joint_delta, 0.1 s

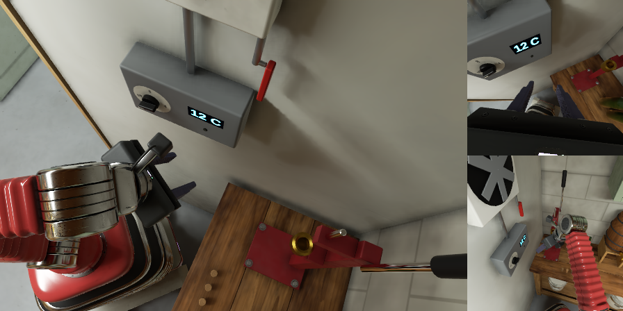R joints 21 -17 83 23 93 -28, 396 -31 1374, 44 25 -86, 24 -96 -15, 60. Camera 374 -224 1961, 22 30 -93, 92 -38 10

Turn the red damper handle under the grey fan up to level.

R560502493595474417500
